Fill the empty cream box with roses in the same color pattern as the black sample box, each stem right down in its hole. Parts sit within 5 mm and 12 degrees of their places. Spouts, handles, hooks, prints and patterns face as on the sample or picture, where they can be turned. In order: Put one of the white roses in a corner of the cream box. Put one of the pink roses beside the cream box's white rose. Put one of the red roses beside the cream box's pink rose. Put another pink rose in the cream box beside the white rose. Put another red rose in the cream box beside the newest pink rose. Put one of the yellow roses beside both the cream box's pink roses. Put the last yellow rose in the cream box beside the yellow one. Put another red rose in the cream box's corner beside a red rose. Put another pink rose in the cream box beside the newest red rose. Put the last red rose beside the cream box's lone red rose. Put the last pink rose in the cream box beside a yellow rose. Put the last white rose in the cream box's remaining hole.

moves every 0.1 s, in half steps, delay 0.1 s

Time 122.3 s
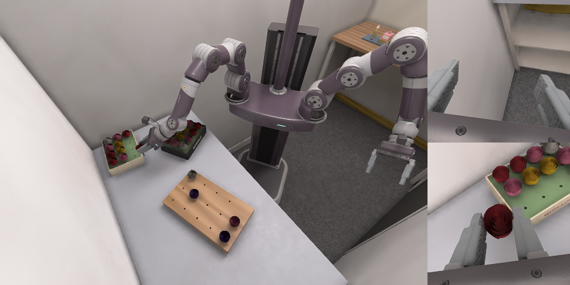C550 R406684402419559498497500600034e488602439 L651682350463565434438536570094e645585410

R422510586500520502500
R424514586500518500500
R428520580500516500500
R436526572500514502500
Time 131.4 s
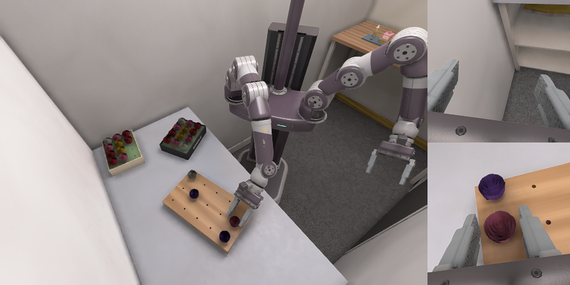C550 R508705322446558439425500566049e533624409 L651682350463565434438536570094e645585410

R498516504
R500508504500500500497
hold
R498498502500500500497
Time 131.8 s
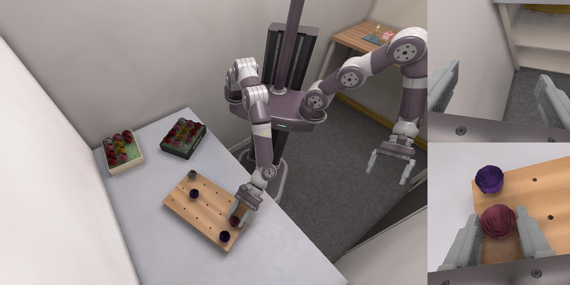C550 R509708323446558439425499566043e533627408 L651682350463565434438536570094e645585410

hold
R498498502500500500497
R500498502
R500494502
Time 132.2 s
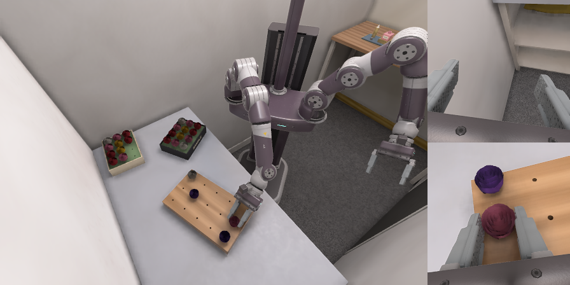C550 R508708322445558439425499566039e533627408 L651682350463565434438536570094e645585410

R500480502498500498497
R498460502
R494438508
R484424514500502500497
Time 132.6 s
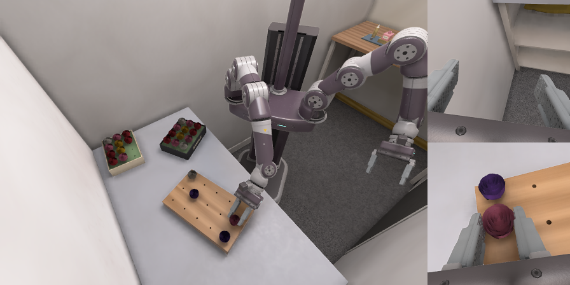C550 R508703323446558439425500566037e533624409 L651682349463565434438536570094e645585410

R460428532500506500500
R434442552500510500500
R418458564500514500500
R412472570502518500497
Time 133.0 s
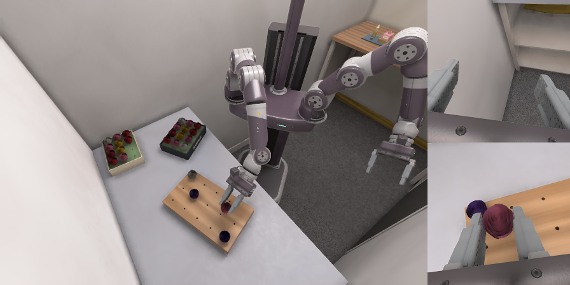C550 R498689330443558441428500570035e528611416 L651682350463565434438536570094e645585410

R410482572502520500500
R410486572500520502500
R410488572500522502500
R408492574500524500500
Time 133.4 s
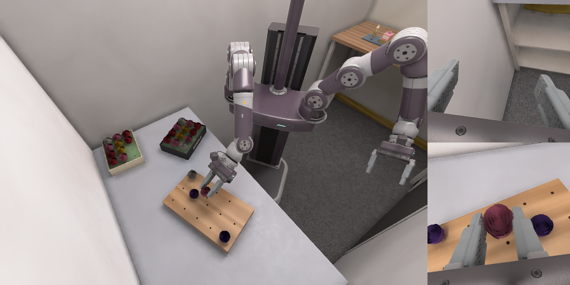C550 R480685345436558450438500579034e521604423 L651682350463565434438536570094e645585410

R408494574500526500500
R408494574502528500500
R408496574502528500500
R408498574500528502500
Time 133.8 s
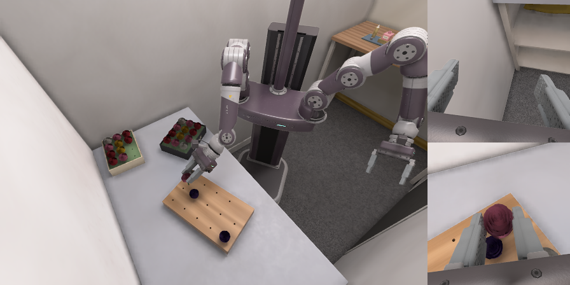C550 R461684361428558463454500589034e514601429 L651682350463565434438536570094e645585410

R408498574500528502500
R408498574500528500500
R408500574500528500500
R408500574500528500500
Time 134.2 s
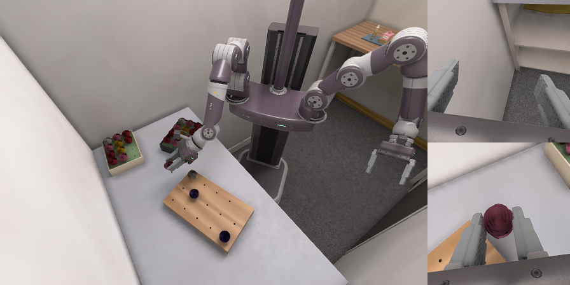C550 R442684376422558477472500596034e506600433 L651682350463565434438536570094e645585410

R408502574502526500500
R410502574502526502500
R410502574500526502500
R412504574500524500500
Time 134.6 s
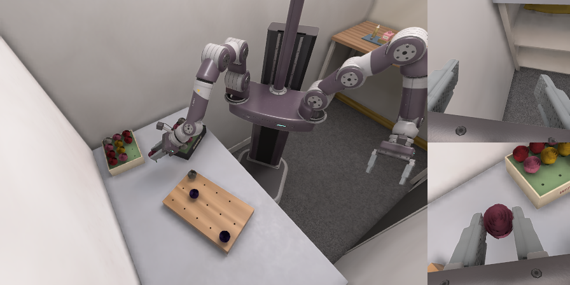C550 R422684391419558493491500600034e497601435 L651682350463565434438536570094e645585410

R410506572500524500500
R412508572500522502500
R412512572500520502500
R414516570500518500500
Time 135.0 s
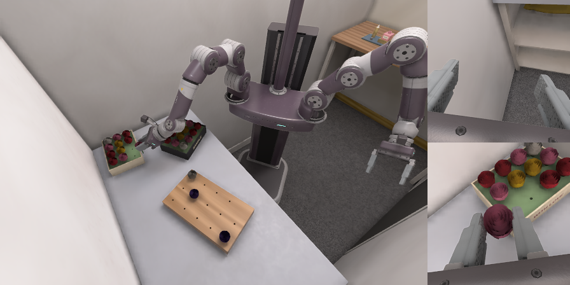C550 R404686406419558506507500600034e487603437 L651682350463565434438536570094e645585410

R420520566500516500500
R430524558500512502500
R446530546500508502500
R462536534500506500500
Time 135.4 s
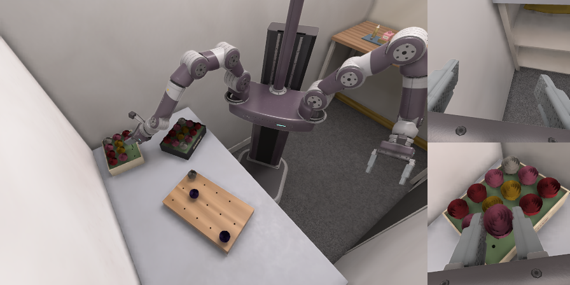C550 R388691419420558515518500598034e477609440 L651682350463565434438536570094e645585410

R478534520
R490526510
R498514504
hold
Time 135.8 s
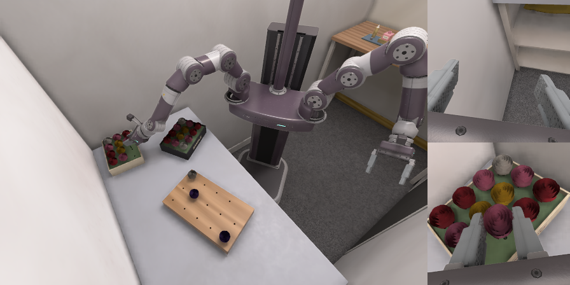C550 R383697423420558516520500598034e472615441 L651682350463565434438536570094e645585410

hold
R500498502
hold
R500502502
R500508502
R500510502
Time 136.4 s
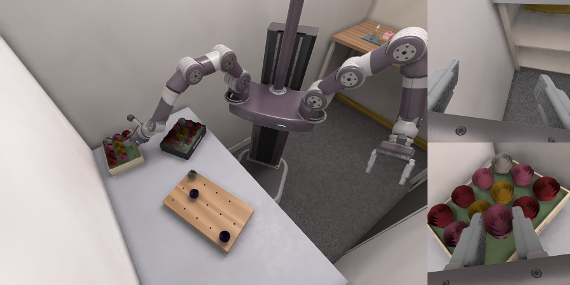C550 R384698423420558516520500598034e471616440 L651682350463565434438536570094e645585410

R500510502
R500510502
R502510502
R502510502
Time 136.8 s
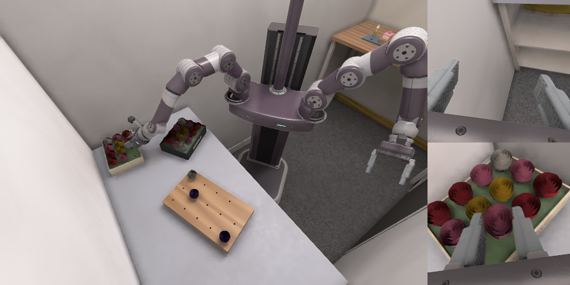C550 R383700423420558516520500598034e471618440 L651682350463565434438536570094e645585410

R500510502
R500510502
R500510502
R500510502
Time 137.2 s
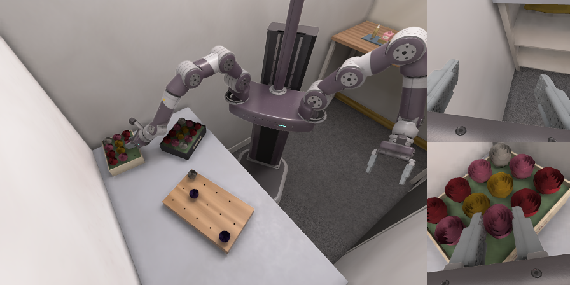C550 R383703423420558516520500598034e470620440 L651682350463565434438536570094e645585410

R500510502
R502510502
R502510502
R500508500
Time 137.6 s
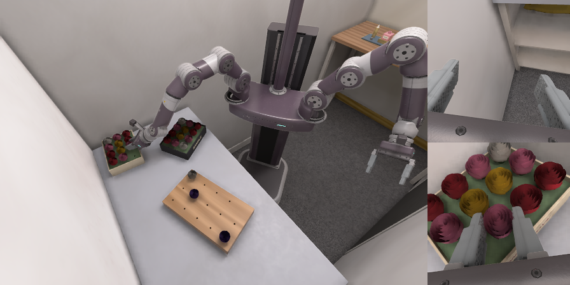C550 R384706423420558516520500598034e470622439 L651682350463565434438536570094e645585410

R500508500
R500510502
R500510502
R500498502
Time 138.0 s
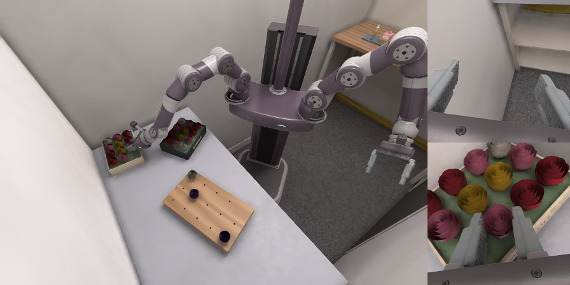C550 R383708423420558516520500598034e469624439 L651682350463565434438536570094e645585410

hold
R500498502
hold
hold
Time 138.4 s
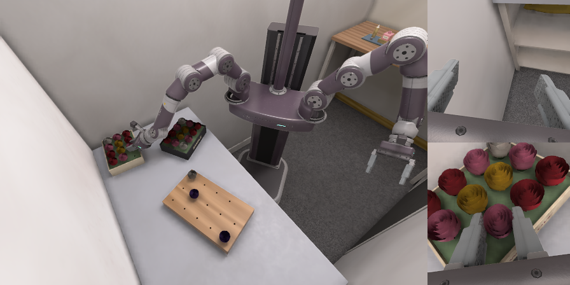C550 R383708423420558516520500598034e469624439 L651682350463565434438536570094e645585410

hold
R500498502500500500510
hold
hold
hold
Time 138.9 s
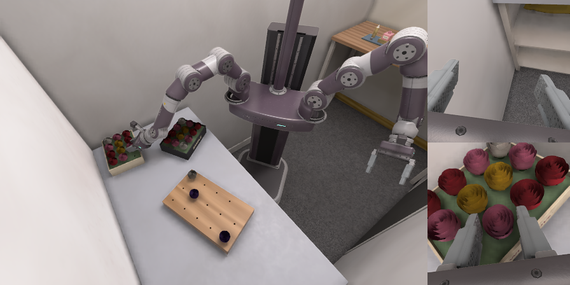C550 R383708423420558516520500598044e469624439 L651682350463565434438536570094e645585410

hold
hold
R502498502
hold
R502500502
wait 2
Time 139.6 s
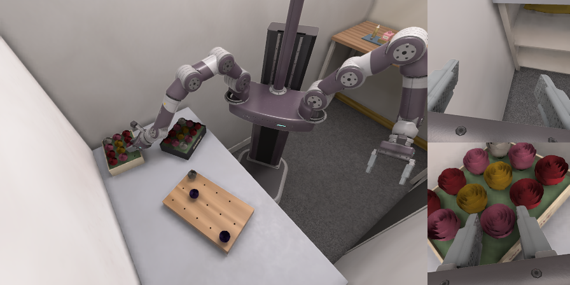C550 R384708423420558516520500598044e469623439 L651682350463565434438536570094e645585410

R500494502
R502478500
R506460498
R526448488500498500500
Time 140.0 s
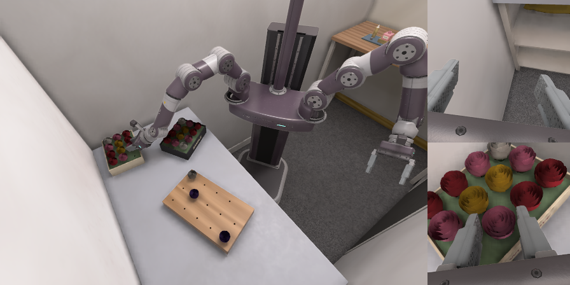C550 R384705422420558516519500598044e470622439 L651682350463565434438536570094e645585410

R550448476500494500508
R570456464500488500500
R584470456500484500500
R592482452500482498500
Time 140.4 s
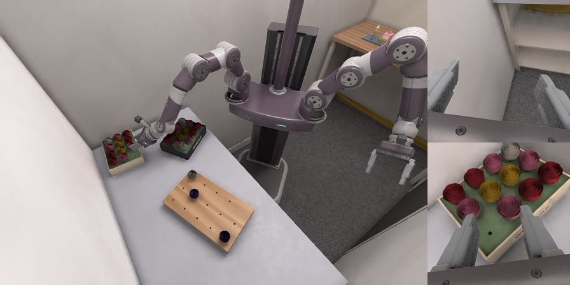C550 R396695416419558511513500599052e478612439 L651682350463565434438536570094e645585410

R594490450500480498500
R594492448500476498500
R594496450500476496500
R594498450500474496500
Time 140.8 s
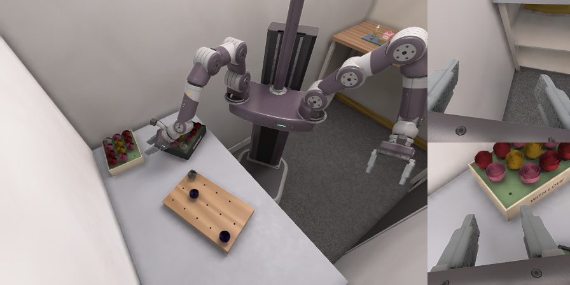C550 R416693405419558498497499600052e490606439 L651682350463565434438536570094e645585410

R594500450500474498500
R596500448500474498500
R596502448500474496500
R594504448500476496500
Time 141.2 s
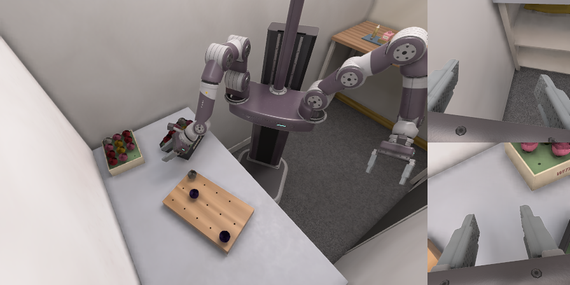C550 R436693393421560483478499598052e501602438 L651682350463565434438536570094e645585410

R592506450500478498500
R586508454500480498500
R578510458500484498500
R564514466500488498500
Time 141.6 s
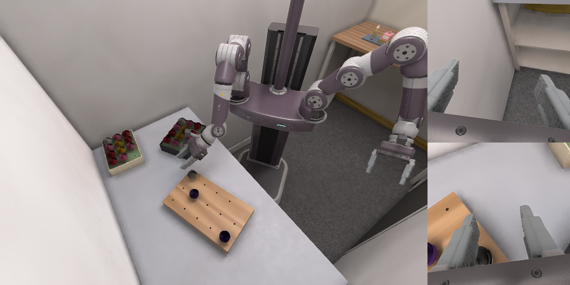C550 R455694383425560472464499593052e509601436 L652682350463565434438536570094e645585410

R550518474500492498500
R532520484
R516520492500496498500
R506512498
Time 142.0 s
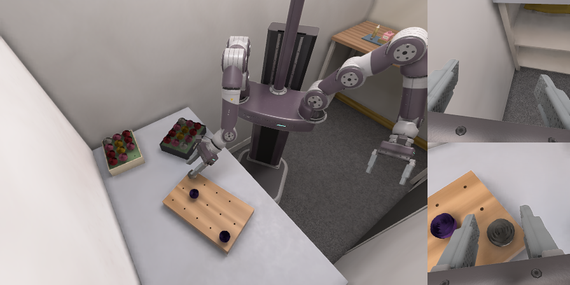C550 R465698378427561468459499591052e514604433 L652682350463565434438536570094e645585410

hold
hold
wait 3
R496500500
hold
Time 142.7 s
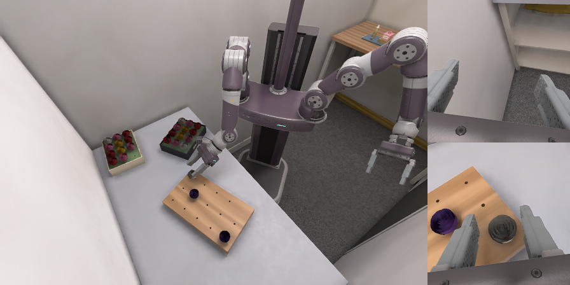C550 R465699377428561468458499591052e514604432 L652682350463565434438536570094e645585410

hold
hold
R500510504
R500524504498500500497
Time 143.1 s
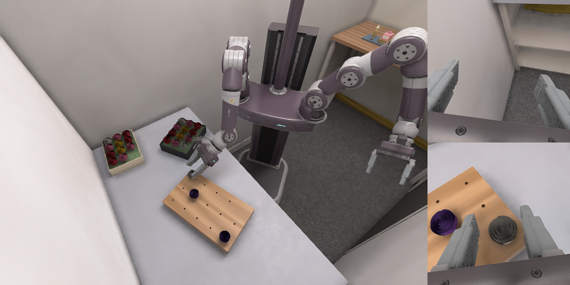C550 R465699377428561468458499591052e514605432 L652682350463565434438536570094e645585410

R498532502
R498534502500500500497
R500526502
R500518504500500500497
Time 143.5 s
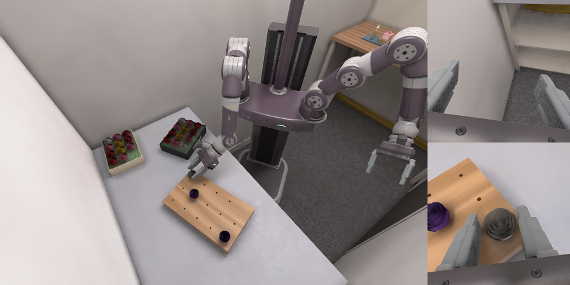C550 R465706377428561468459499591046e514609429 L652682350463565434438536570094e645585410

hold
R498502502500500500497
hold
R500498502500500500497
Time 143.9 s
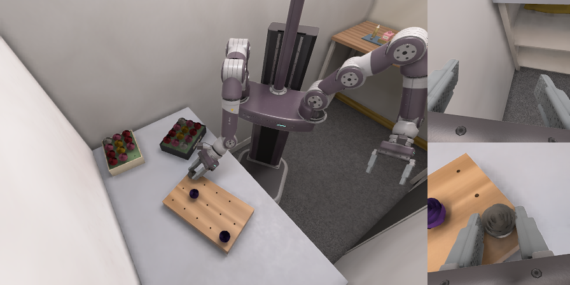C550 R465708377428561468459499591040e513611428 L652682350463565434438536570094e645585410

hold
hold
R498482502498500498497
R498460502
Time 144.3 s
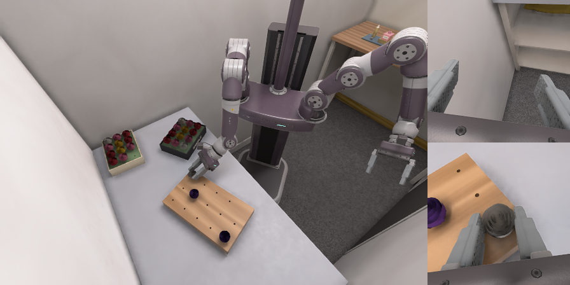C550 R465707377428561468459499591038e514611428 L652682350463565434438536570094e645585410

R494438504
R488424508500502500497
R462424518500508500500
R432434530500512500500
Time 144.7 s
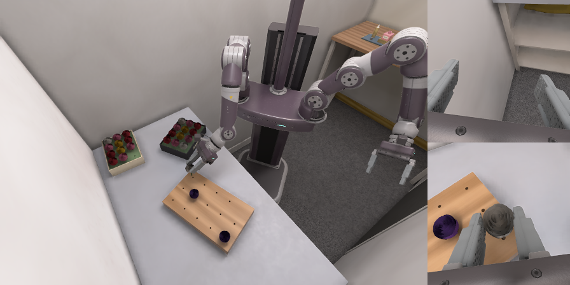C550 R463694378428561468459500591036e514602434 L652682350463565434438536570094e645585410

R412454538500516500500
R402470544500522502500
R398482546500526502497
R398488548502528502500
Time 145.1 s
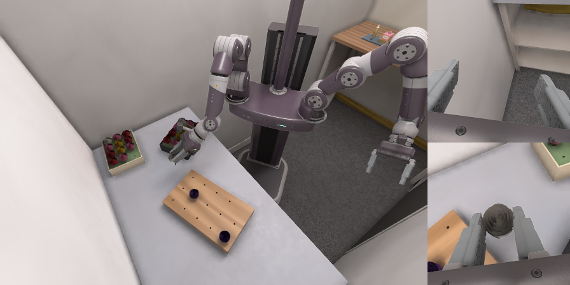C550 R444685386424561478472500596035e508596440 L651682350463565434438536570094e645585410

R398494548502530500500
R398498548500530500500
R396502548500530502500
R398504548500530502500
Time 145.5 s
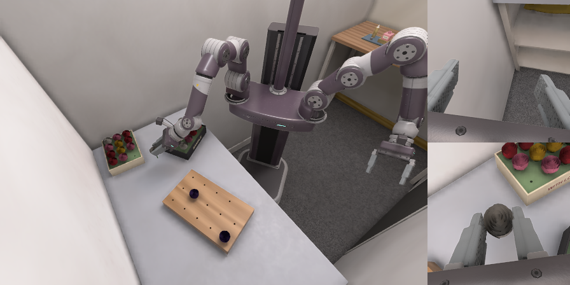C550 R422684396421562495493500600034e498598439 L651682350463565434438536570094e645585410

R398508546500528502500
R402514546500526502500
R410522542500520502500
R422530536500516502500
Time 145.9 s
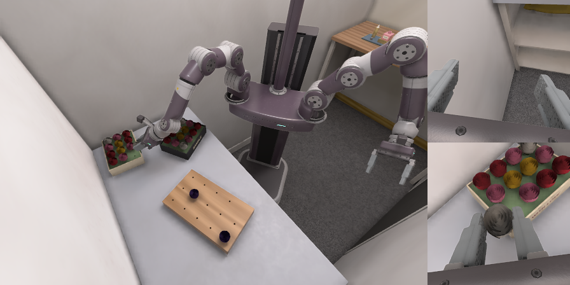C550 R401686406422561511513499599034e485604436 L651682350463565434438536570094e645585410

R442538528500510502500
R464542520500506502500
R482538512
R494530504
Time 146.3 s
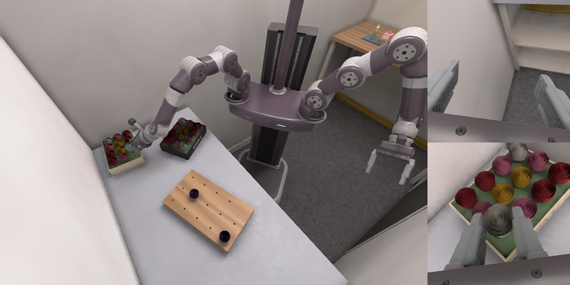C550 R390694411422561516520499598034e476612435 L651682350463565434438536570094e645585410

R500516502498500500500
hold
hold
hold
hold
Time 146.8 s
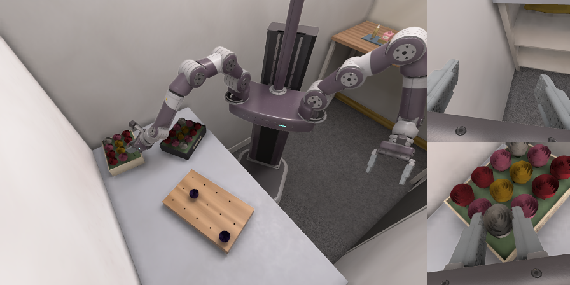C550 R390697411422561516520500598034e474615434 L651682350463565434438536570094e645585410

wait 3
R502500502
R502506502
R502510500
R500510500
R500510502
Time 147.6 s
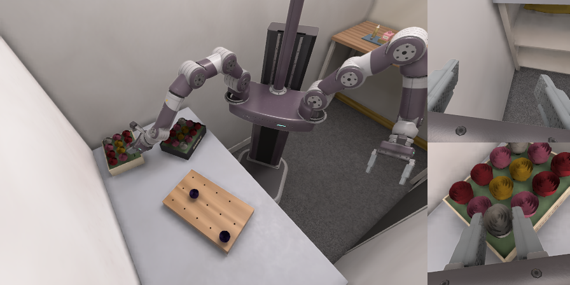C550 R390699411422561516520500598034e474616434 L651682350463565434438536570094e645585410

R500510504
R500510502
R500510502
R500510502
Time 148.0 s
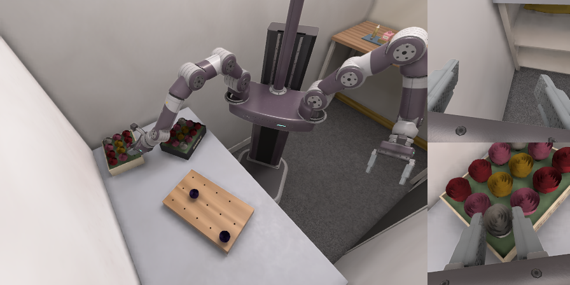C550 R390702411422561516520500598034e473618434 L651682350463565434438536570094e645585410

R500510502
R500510502
R502508502
R500508502
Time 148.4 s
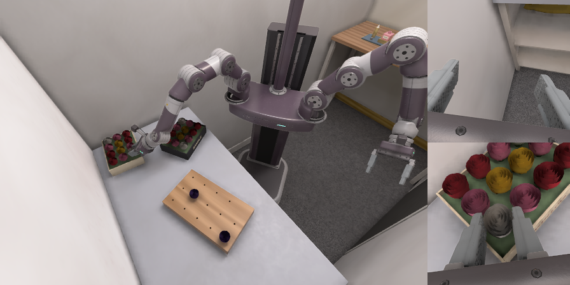C550 R390704411422561516520500598034e473620433 L651682350463565434438536570094e645585410

R500510502
R500510502
R502510502
R502510502
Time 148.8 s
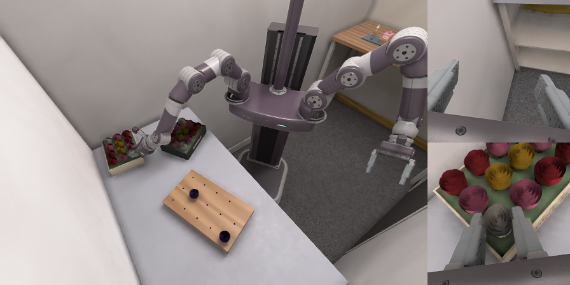C550 R390706411422561516520500598034e472622433 L651682350463565434438536570094e645585410

R500510502
R500498502
hold
hold
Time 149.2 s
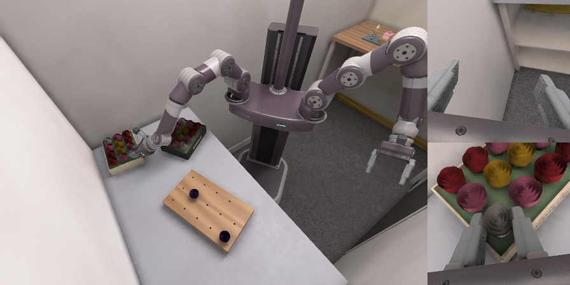C550 R390707411422561516520500598034e472623433 L651682350463565434438536570094e645585410

hold
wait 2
R500498502500500500510
hold
hold
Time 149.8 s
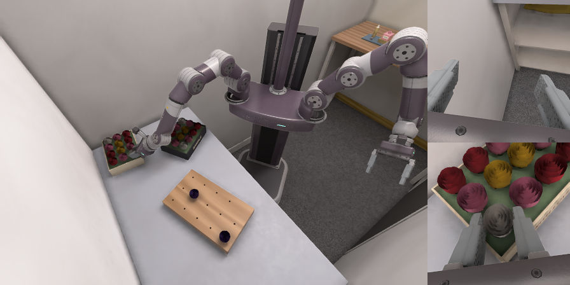C550 R390707411422561516520500598044e472622433 L651682350463565434438536570094e645585410

hold
hold
hold
R500480502502500500500
